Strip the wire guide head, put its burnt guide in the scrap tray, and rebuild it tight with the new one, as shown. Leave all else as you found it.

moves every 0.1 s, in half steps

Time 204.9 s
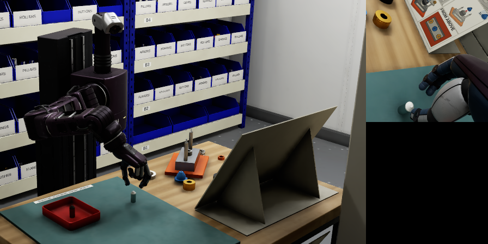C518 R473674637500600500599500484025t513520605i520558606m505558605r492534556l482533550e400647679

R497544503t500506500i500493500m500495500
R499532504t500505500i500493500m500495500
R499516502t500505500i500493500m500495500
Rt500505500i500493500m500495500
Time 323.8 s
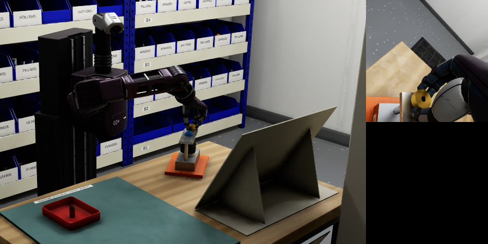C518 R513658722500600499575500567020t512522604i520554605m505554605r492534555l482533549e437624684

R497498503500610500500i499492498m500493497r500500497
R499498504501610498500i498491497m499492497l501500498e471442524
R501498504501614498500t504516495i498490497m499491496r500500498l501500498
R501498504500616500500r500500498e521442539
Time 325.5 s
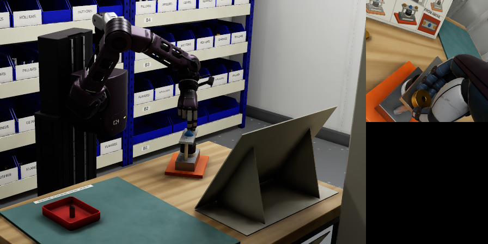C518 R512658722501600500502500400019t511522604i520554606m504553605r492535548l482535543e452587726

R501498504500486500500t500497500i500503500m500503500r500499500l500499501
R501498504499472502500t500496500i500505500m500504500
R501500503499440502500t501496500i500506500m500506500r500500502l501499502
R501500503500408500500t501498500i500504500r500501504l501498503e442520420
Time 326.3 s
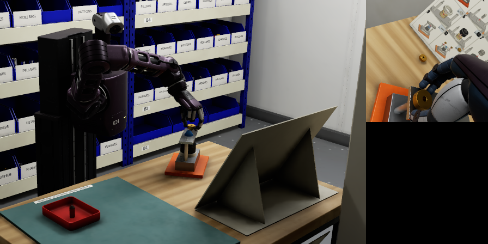C518 R513658722500600500588500452031t512518604i520561606m505561605r492534553l482533549e436602696

R501500503500386500500r500500502
R499500502502386501500l501500501
R500500500502384501500r500500502
R502500501502384501500
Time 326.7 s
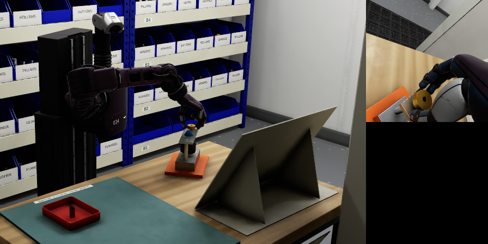C518 R512658722500600499595501531030t512518604i520561606m506561605r492534555l482533550e431618685

R501500503502384501500
R501500504502390501500e554530501
R501500504503424499500
hold
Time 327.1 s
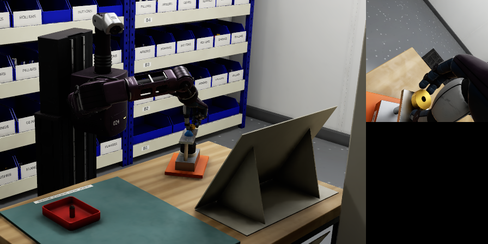C518 R513658722501600500550500586030t512518604i520561606m506561605r492534555l482533550e440625684

R499498504500494500500
R497498503
Rt501505500i500494500m500495500
hold
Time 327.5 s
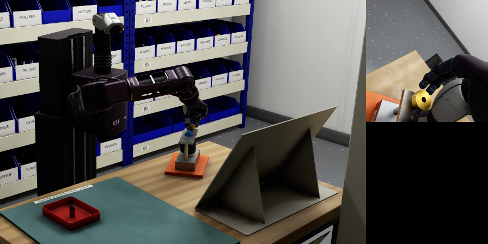C518 R513658722501600500548500588028t512519604i520560606m506560605r492534555l482533550e441625684

Rt500505500i499494500m500495500
R501500503500504500500t500499500i499493500m500495500
R501500503500506500500i500495500m500495500
R499500502500514500500t500502499i500498499m500499499
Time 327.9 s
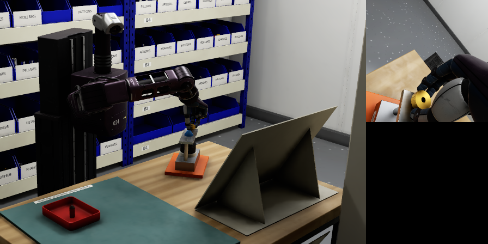C518 R513658722501600500550499587022t512519605i520553606m506554606r492534555l482533550e441625684

R499500502500526500500t501510498i499497498m500498498r500500499l500500499
R500500500500558500500t502516497i499494498m499496498r500500497l500500498e463478498
R500500500498592499500t502519495i499491497m499493497
R499498502498610499500l501500498
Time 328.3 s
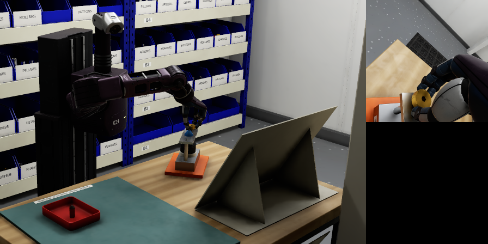C518 R513658722500600499579500561019t512523604i521554606m505554605r492534553l482533549e434621684

R501498504500612500500i498489497m500492497r500500498l501500498e468440525
R501500503502612501500r500500498
R499500502501614498500t504516495r500500498l500500498e517444537
R499498502501616498500
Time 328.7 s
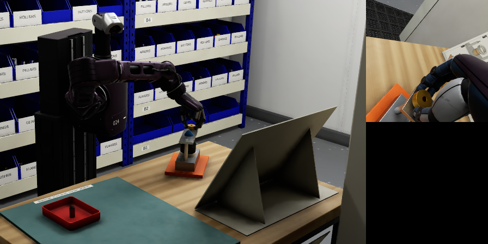C518 R513658722500600500599500485018t511523604i521553606m505554605r492534551l483533546e432609690

R501498503500616500500t505516495r500500498l500500498e553430568
R501500503499618502500e565424589
R501500504497616501500e566420611
R499500504499618502500r500501498l500501499e568424630
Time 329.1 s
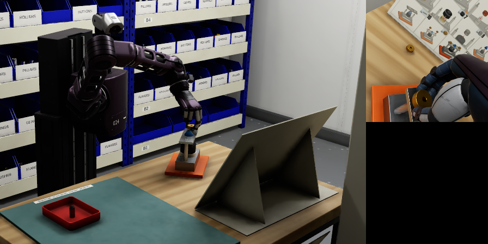C518 R513658722500600500556500417018t511522604i521553606m505554605r492534549l482533545e443594707

R499498504500616500500e566442636
R499498504498580499500e546470597
R501498504498536499500
hold
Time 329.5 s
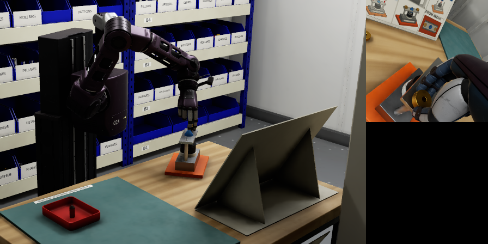C518 R512658722501600499503499400018t512523604i521553606m505554605r492534548l482534544e452586726

Rt505517495i497490496r500501499l500501499
hold
hold
hold
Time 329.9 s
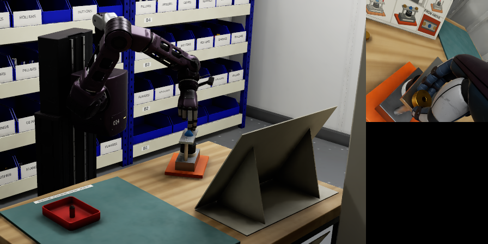C518 R512658722501600500502500400018t512522604i520553605m505554605r492535547l482535543e452587727

R501500504
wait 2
Rt503510498i499493499m500496499
R501500504500496500500t500502500i500499500m500499500
R501500504500486500500t500498500i500502500m500502500
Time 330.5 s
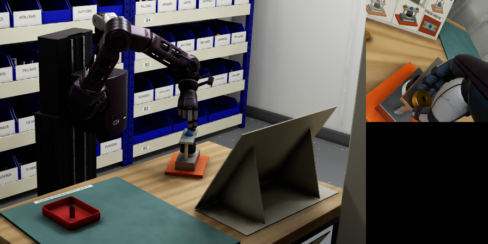C518 R513658722501600499504499400020t512522604i520555606m505555605r492535547l482535543e452587727

R501500503501470503500t500496500i500503500m500503500
R501500503501436503500t500495500i500504500m500504500
R501500503500404500500e441526406
R499500504500386500500t500499500i500503500m500502500e434560370
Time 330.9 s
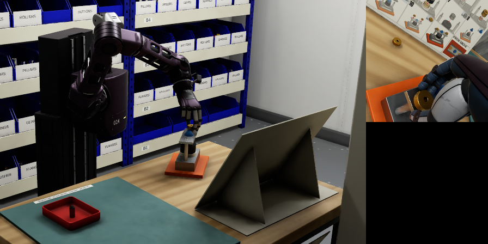C518 R513658723500600500554500416029t512517604i520559606m505559605r492535547l482535543e445588716

R499500502500384500500m500502500r500498502l500499501e439590361
R500500500500386500500t501501500i500502499r500499505l500498504e444604378
R499500502500386500500l500499503
R499500502500386500500r500500503
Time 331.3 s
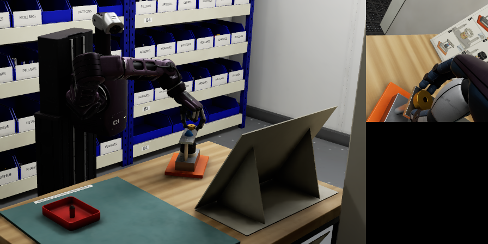C518 R513658722500600499598500482030t513518604i520561605m505560605r492534551l482533546e434607692

R501500503500388500500r500501503l500500501
R502500501502390501500l500500501
R502500501502390501500r499500503l500500501
R501500503502388501500l500500501e536546487
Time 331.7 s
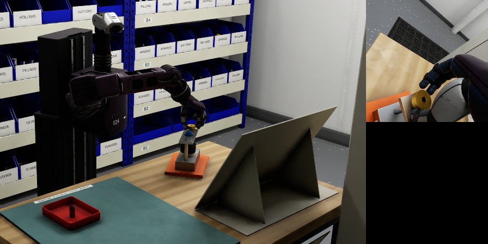C518 R513658722500600499582501557030t513518604i520561605m505561605r492534554l481533547e433621684

R501500504502388501500l501500501e552528501
R501500504503420499500l501500501
R501500504502466501500l500500501
R497498503500492500500l500500501
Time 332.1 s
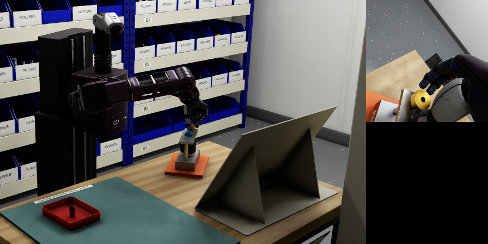C518 R513658722500600500548500588030t513518604i520561605m505561605r491534555l482533548e441625684

Rl500500501
Rt500504500i500497500m500496500l501499502
Rt500505500i500496500m500495500
R501500503499502502500t500505500i500496500m500495500
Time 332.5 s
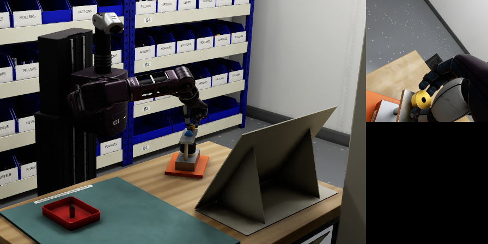C518 R513658722501600500548500588025t513520605i520558605m505557605r491534555l482532550e441625684

Rt500499500i500496500m500495500
R501500504500504500500i500496500m500495500
R499500504500512500500i500496501m500495500
R499500502500524500500i500496501m500494500
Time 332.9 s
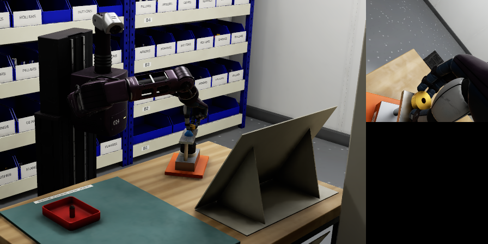C518 R513658723500600500553500585022t513518605i520554606m505552606r491534555l482532550e440625684

R500500500500556500500i500494500m500500499e463480498
R498500499498590499500i499492499
R497498501498610499500t500505499i499496498m500496498
R499498502501612498500t501511498i498494498m500491498r500500499l500501499e466442525
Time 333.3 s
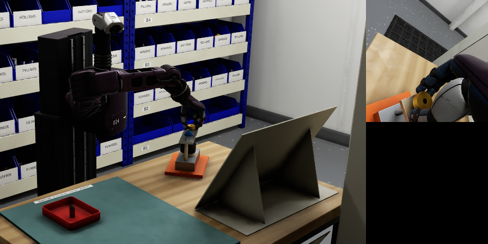C518 R513658723499600499593501537020t512519604i521551606m505553606r491534555l482532550e432619685

R500498500501612498500t501517496i498491496m500488496r500500497l500500498
R498498499501614498500t502518495m499488495l501500498e513440538
R497498501498618499500i498490497m499487495l501500498
R497498501498618499500t502516496r500500498l501500498e554432566
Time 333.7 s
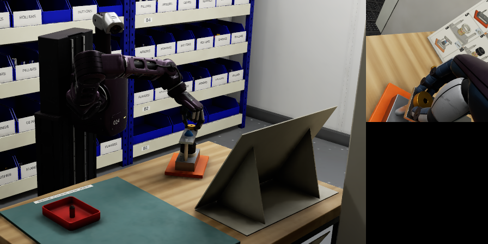C518 R513658722500600500590500457018t513522604i521551606m505553607r491534553l483533548e434606693

R497498501498618499500t501515496m499487494r500500498l500500498e562428586
R497498503498616499500r500500498l500500498e565428604
R497500503497618501500e568428624
R495498503499616502500r500501498l500501498e566446625
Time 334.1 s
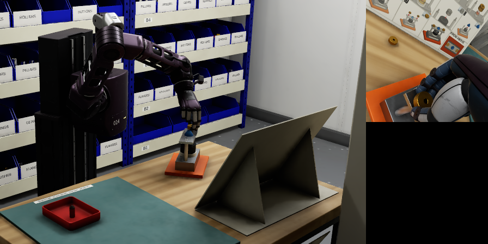C518 R513658722500600500529500404018t513521604i521550606m504553606r491534550l482533545e447591713

R496498505498584499500
R496498507498538499500
Rt500515496r500501498l500501499
hold
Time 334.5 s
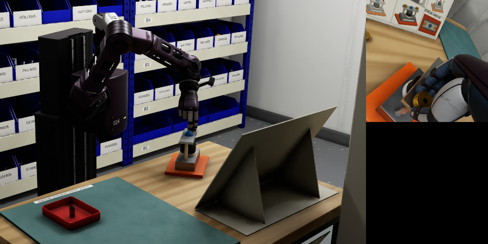C518 R513658722501600500502500400018t514521604i521551606m504553606r491535548l482534544e453588724

R499498504500500500500
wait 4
R499498504t498515496i498491497r500501499l500501499
hold
hold
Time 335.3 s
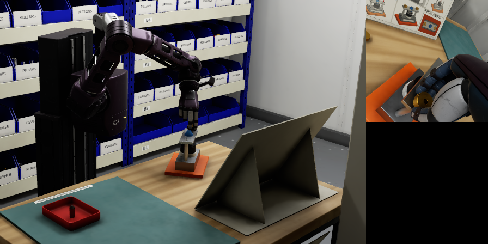C518 R513658721501600500502500400018t513521604i520550606m504552606r492536547l481536542e453588724

hold
R498498506t499510498i499495498m500492497
R497498508499496502500t500502500i500499500m500499500e496494511
R497498509499484502500t500498500i500502500m500502500e490492505
R497498508500468500500t500496500i500503500m500504500e478494489
R498498506500436500500t500493500i500509499m500508499r500499501l500500501e457500458
